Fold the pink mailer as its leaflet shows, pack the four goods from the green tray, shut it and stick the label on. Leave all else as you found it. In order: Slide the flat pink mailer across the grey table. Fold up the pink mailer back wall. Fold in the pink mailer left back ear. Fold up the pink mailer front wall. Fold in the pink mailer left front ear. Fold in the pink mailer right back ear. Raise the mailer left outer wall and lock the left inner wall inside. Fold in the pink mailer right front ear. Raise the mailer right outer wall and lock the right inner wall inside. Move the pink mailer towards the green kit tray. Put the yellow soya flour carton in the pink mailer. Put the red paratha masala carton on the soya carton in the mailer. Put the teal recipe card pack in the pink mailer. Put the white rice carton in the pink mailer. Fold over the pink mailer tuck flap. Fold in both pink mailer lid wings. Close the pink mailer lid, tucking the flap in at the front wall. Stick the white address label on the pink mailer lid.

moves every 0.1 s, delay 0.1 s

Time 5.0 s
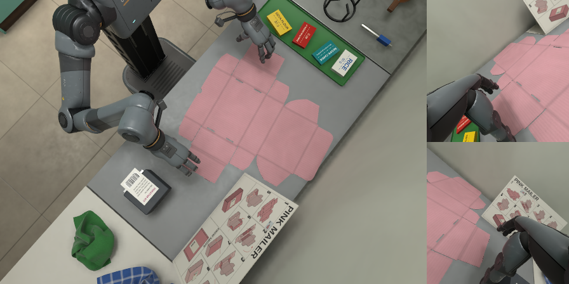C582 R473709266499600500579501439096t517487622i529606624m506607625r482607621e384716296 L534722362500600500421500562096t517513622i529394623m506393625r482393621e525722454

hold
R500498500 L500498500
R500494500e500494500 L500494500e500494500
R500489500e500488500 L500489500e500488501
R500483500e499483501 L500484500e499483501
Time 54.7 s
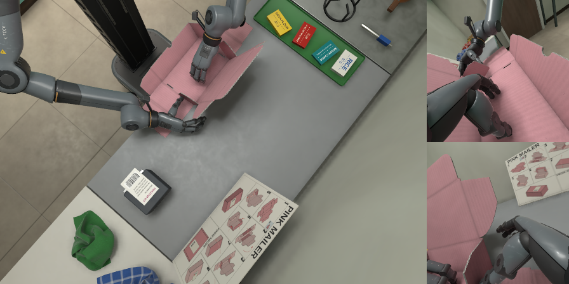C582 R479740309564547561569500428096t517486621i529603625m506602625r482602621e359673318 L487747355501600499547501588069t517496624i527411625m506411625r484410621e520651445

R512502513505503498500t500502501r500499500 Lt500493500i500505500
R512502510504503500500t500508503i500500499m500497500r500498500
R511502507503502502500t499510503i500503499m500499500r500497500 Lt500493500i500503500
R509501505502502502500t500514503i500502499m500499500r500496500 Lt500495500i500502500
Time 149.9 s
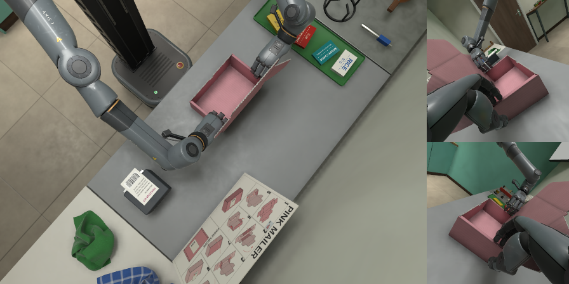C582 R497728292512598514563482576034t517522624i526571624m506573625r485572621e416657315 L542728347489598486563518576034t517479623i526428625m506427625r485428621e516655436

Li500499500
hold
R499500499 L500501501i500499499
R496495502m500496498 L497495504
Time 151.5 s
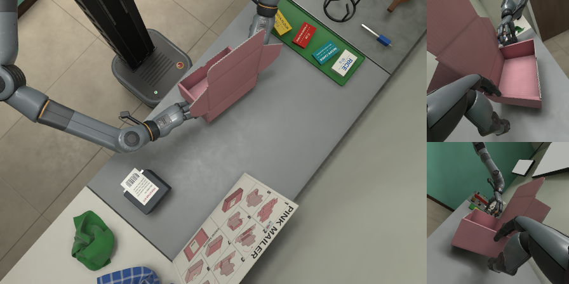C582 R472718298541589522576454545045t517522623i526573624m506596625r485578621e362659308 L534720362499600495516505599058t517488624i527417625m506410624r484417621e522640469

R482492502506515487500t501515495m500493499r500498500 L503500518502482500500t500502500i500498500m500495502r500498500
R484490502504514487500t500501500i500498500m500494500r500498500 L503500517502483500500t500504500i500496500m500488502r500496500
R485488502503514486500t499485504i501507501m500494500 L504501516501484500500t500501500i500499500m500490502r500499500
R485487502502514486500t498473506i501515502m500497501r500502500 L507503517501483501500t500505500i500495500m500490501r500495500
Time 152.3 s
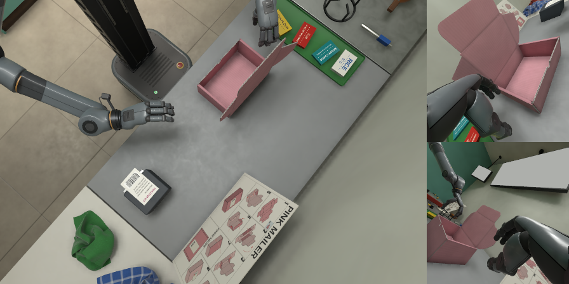C582 R458708298578563504563422508042t517518624i526576625m506577625r485577621e335674335 L541722378500600500465500594069t517496624i527411625m506411624r484410621e517642484

R487487502502513486500t500498500i500501500m500501500r500501500 L517509521500482500500t500503500i500498500m500498500r500498500
R488487501503511487500t500495500i500505500m500505500r500505500 L517508521500482500500t500505500i500495500m500495500r500495500
R490488500504509489500t500498500i500502500m500501500r500502500 L516508519500483500500
R494488499506504493500t500495500i500505500m500505500r500505500 L510505511500490500500m500497500
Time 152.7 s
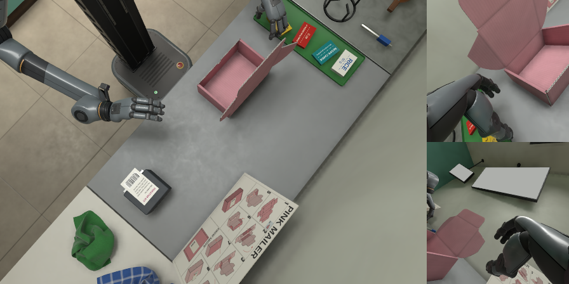C582 R452702298588546489546411496050t517513624i527580625m506580625r484580621e332683353 L548725387500600500441500581078t516501624i528406625m506406625r483406621e514645489

R497488498509499496500t500498500i500502500m500502500r500502500 L503502503500497500500
R500489496512494499500t500496500i500504500m500504500r500504500
R501490495513490501500t500498500i500502500m500502500r500502500
R503489495514488502500t500496500i500504500m500504500r500504500
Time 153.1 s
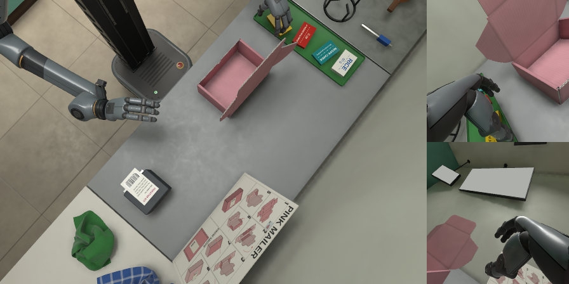C582 R451697298591541495540410484058t517510624i527584625m506584625r484584621e331683354 L551726390500600500434500575083t516503624i528403625m506403625r483403621e513646490

R504489495514487502500t500498500i500502500m500502500r500502500
R504490495514487502500t500496500i500504500m500504500r500504500
R504490495515488502500i500502500r500502500
R504490495515488503500t500496500i500504500m500504500r500504500
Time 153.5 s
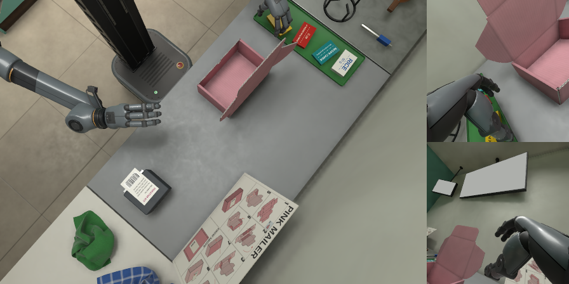C582 R452692297589542521546415473065t517506624i527588625m506588625r484588621e331674340 L551726390500600500434500575083t516503624i528403625m506403625r483403621e513646490

R504490495514487503500
R504490495514487502500t500496500i500503500m500503500r500504500
R504490496513489502500i500502500r500502500
R502494498508493502500
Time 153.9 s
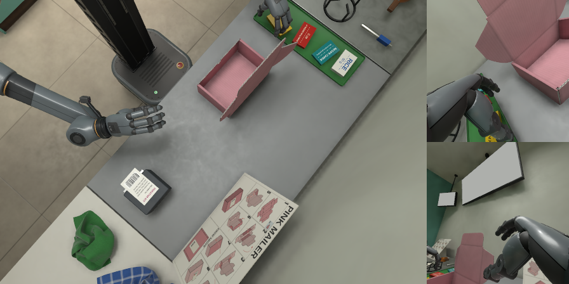C582 R454687295581537546555424465072t516502624i528591625m506591625r483592621e335666327 L551726390500600500434500575083t516503624i528403625m506403625r483403621e513646490

hold
hold
hold
R500500500
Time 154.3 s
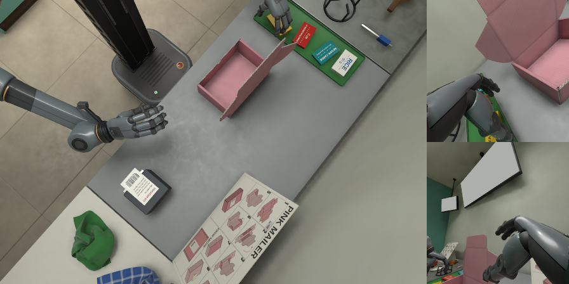C582 R454686295577535553558427463076t516500624i528592625m506593625r483593621e336663324 L551726390500600500434500575083t516503624i528403625m506403625r483403621e513646490

R500500500 L499499500
L499499501
R499499501 L499499501
hold
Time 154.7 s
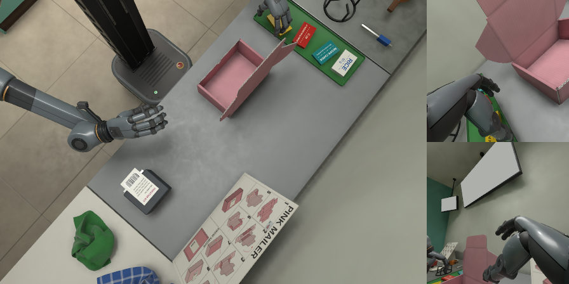C582 R454686295577535553558427463076t516500624i528592625m506593625r483593621e336663324 L551726390500600500434500575083t516503624i528403625m506403625r483403621e513646491

hold
hold
hold
Lt500502500i500497500m500499500r501506500
Lt500505499i501494499m500495500r502529494
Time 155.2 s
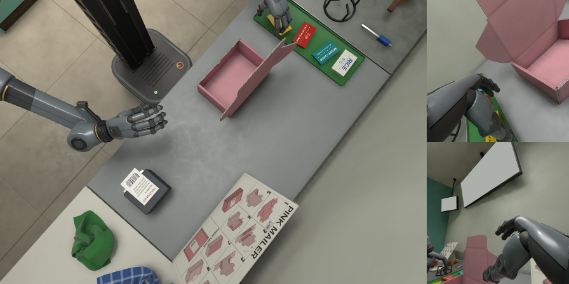C582 R454686295577535553558427463076t516500624i528592625m506593625r483593621e336663324 L550726390500600500434500575083t516503624i528403625m506403625r483403621e513646491

Lt501508499i501494499m500492500r504551473
Lt501508499i501494499m500491500r503547454
Li500495499r502528457
Lr500509474
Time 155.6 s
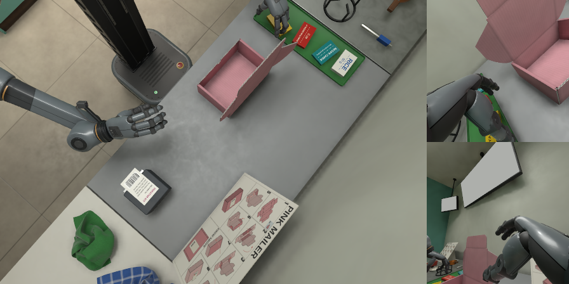C582 R454686295577535553558427463076t516500624i528592625m506593625r483593621e336663324 L550726390500600500434500575096t517511623i529396624m506396625r487452597e513646491

Lt500501500r500502491
Lr500501494
Lr500499495
Rt500499500i500502500m500501500
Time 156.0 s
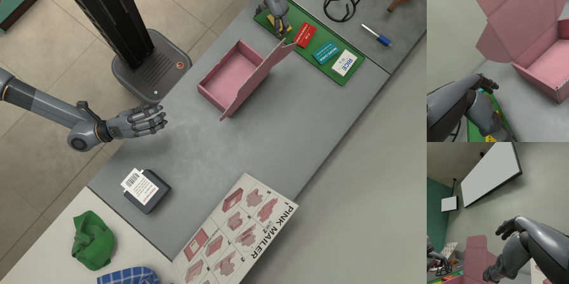C582 R454686295577535553558427463076t516500624i528592625m506593625r483593621e336663324 L550726390500600500434500575096t517513622i529393623m506393625r487460571e513646491

Rt500495500i501506500m500504500r501487499
Rt501491499i501508500m500509500r503459483
Rt501489499i501511499m500512500r504449458
Rt501491498m500511499r502463451
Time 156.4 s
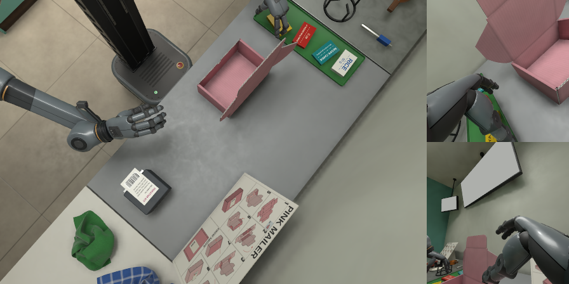C582 R454686295577535553558427463082t516497624i528597625m506595625r484586621e336663324 L550726390500600500434500575096t517513622i529393623m506393625r487459567e513646491

Rt500495499r501485465
Rm500503500
Ri500502499r500499494
Rr500501496 L500500500500499500500t500499501i500502501m500501500
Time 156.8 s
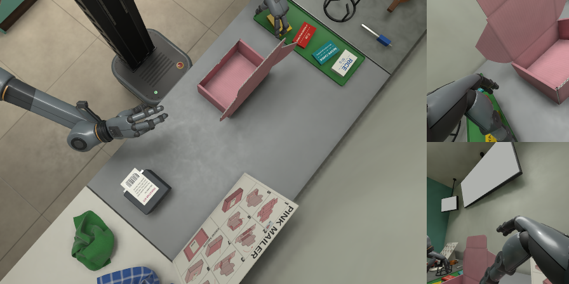C582 R454686295577535553558427463096t517487622i529604624m506607624r487540572e336663324 L550726390500600500434500575096t517513622i529393623m506393625r487459567e513646491

L500500499500493500500t500496501m500502500r500500499
L501501499500485500500t500499501m500501500r500501500
L501501499500481500500t500498500m500501500
L500501498500481500500t500498501i500503501m500503500
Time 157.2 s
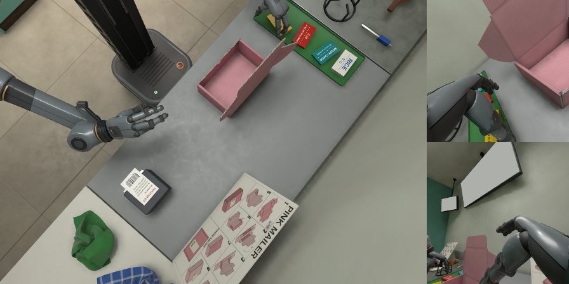C582 R454686295577535553558427463096t517487622i529602625m506608625r487540567e336663324 L551726390500600500426500567096t517510623i529395624m506395625r487460566e513648490

L500501498500481500500e501511490
L501501498500481500500t499497501i500504501m500502500r500499500
L501500498500481500500i500502500
L501501498500481500500t500494502i500503501m500503501r500499499
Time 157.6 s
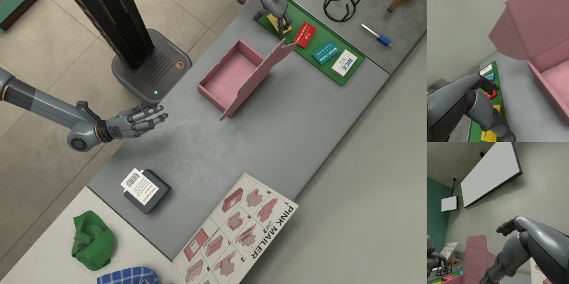C582 R454686295577535553558427463096t517487622i529602625m506608625r487540567e336663324 L551726389500600500411500546094t517508623i529398625m506397625r487460567e513653486

L501501498500481500500t500498500i500502500m500504500r500501500
L501500498500481500500t500494501i500503500r500500499
L501500498501482500500t500503499i500499499m500500499r500500501
L501501498501482500500t500500499i500502500m500503500
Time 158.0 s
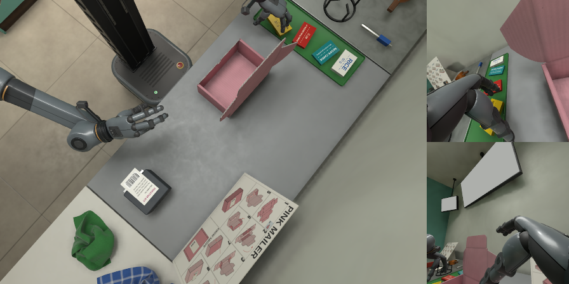C582 R454686295577535553558427463096t517487622i529602625m506608625r487540567e336663324 L551727388500600499401500515087t517505624i528402625m506401625r487460566e512660481

L500501498500481500500t500501499i500502500e501509483
L501501499500481500500i500504500m500505500
L504502503500481500500t500498500i500501500m500501500
L507505508500481500500t500492501i500502500m500504500r500500498
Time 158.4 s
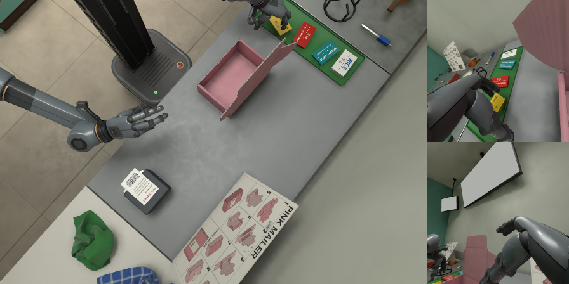C582 R454686295577535553558427463096t517487622i529602625m506608625r487540567e336663324 L552727388500600500401500487083t517504624i528404625m506404625r487460567e513664474

L513508518500482500500t500498500i500501500m500501500r500500499
L519512528500483500500t500497500i500501500m500502500
L524515536500483500500t500492501i500504501m500505500r500500498
L526515539500484500500t500501500i500499500m500501500r500500501e498498510
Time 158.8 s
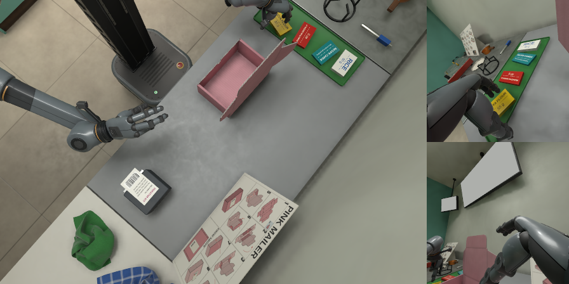C582 R454686295577535553558427463096t517487622i529602625m506607625r487540567e336663324 L558730395500600500408500460078t517500624i528406625m506406625r487459566e511667472

L518510527500489500500i500500499m500499500e500497506
L507503511
L500500501
hold
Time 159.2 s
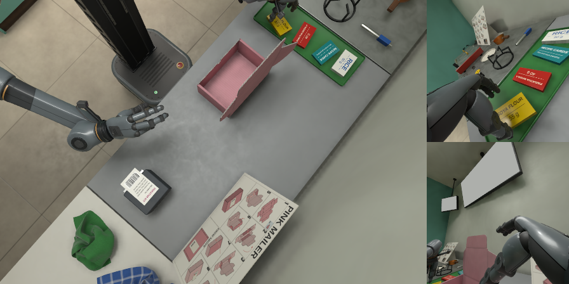C582 R454686295577535553558427463096t517487622i529602625m506607625r487540567e336663324 L565735406500600499416499446077t517500624i528406625m506407625r487460567e510667475

R500500500
hold
L502505499
L504515498500501500500
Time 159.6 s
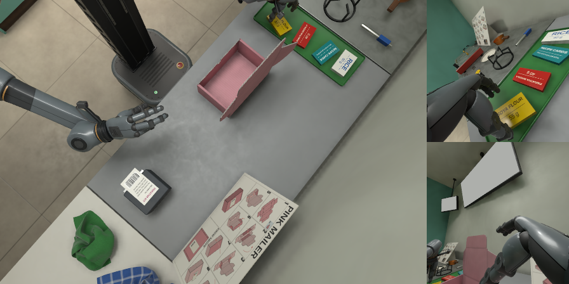C582 R454686295577535553558427463096t517487622i529602625m506607625r487540567e336663324 L565735406500600500416500446078t517501624i528406624m506406625r487459567e510667475

L504521498
L502521498
L501517499
L500515500
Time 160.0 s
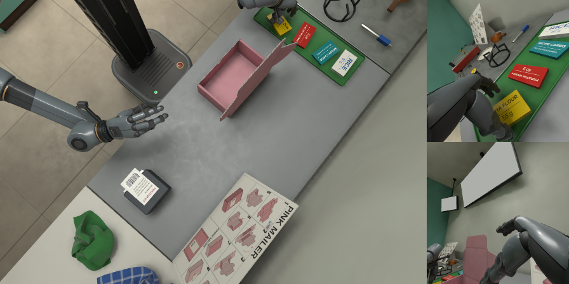C582 R454686295577535553558427463096t517487622i529602625m506607625r487540567e336663324 L566742405500600500415500447078t517501624i528406624m506406625r487459567e509670472

L500512501
L499509501
Lt501498500
hold
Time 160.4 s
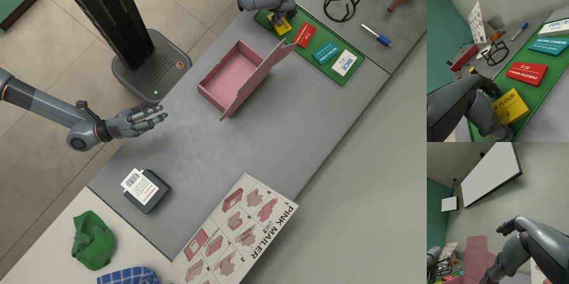C582 R453685295577535553558427463096t517487622i529602625m506607625r487540567e336663324 L567745405500600498416499446080t516502624i528406624m506406625r487459567e509671471

hold
Lt501497500
hold
R502500499 Lt502496500
Lt502496501
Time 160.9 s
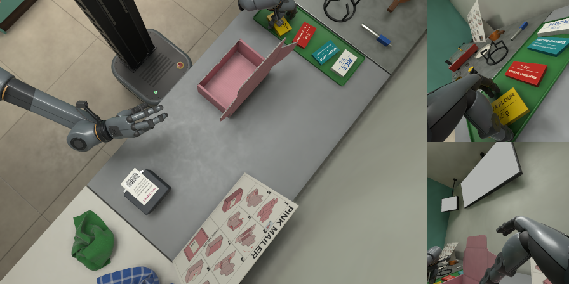C582 R454686295577534553558427463096t517487622i529602625m506607625r487540567e336663324 L567745405499600498415498447079t516502623i528406624m506406625r487459567e509671471

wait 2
L499505501t502496501
L499502501t501494501i500505501m500503500
Lt500493500i499507500m500505500
Lt500494500
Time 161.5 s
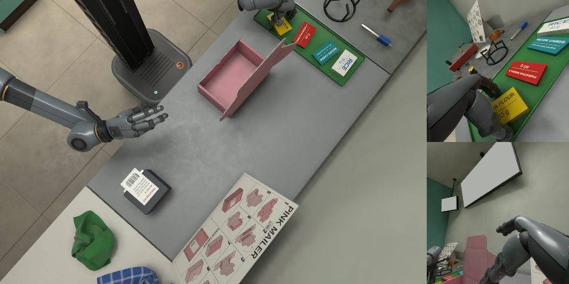C582 R454686295577535553558427463096t517487622i529602625m506607625r487540567e336663324 L566745404499600498415498447076t517500624i528408625m506407625r487459567e509671471

Li500504500m500505500
Lt501493500i499506500m500505500
Lm500505500
Lt500493500i500505500m500505500
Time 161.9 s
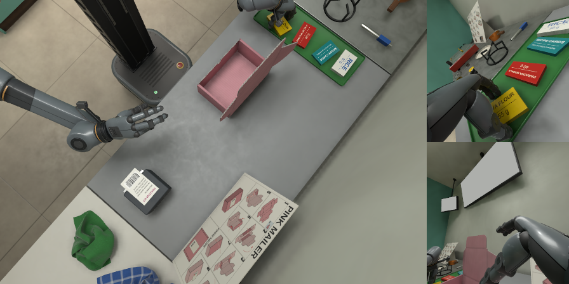C582 R454686295577535553558427463096t517487622i529602625m506607625r487540567e336663324 L566745404499600499415499447068t516498623i527414625m506413625r487459567e509671471

L500500500t500494500i500505500m500505500
Lt500494500i500505500m500505500
Lt500499500i500501500m500505500
Lm500505500
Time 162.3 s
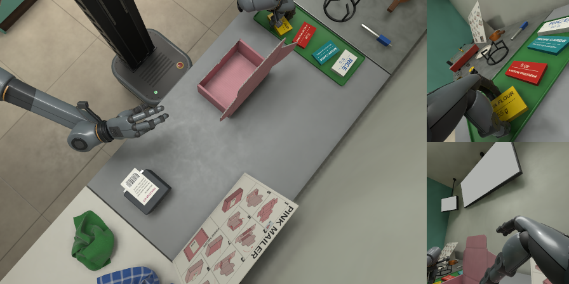C582 R454686295577535553558427463096t517487622i529602625m506607625r487540567e336663324 L567746405500600500415500447055t517491623i527420625m506419625r487459567e509671471

Lt500495501i500502500m500501500
Lt500490500i500504500m500502499r500500498
Lt501485500i500505500m500503499r500500497
Lt501488499
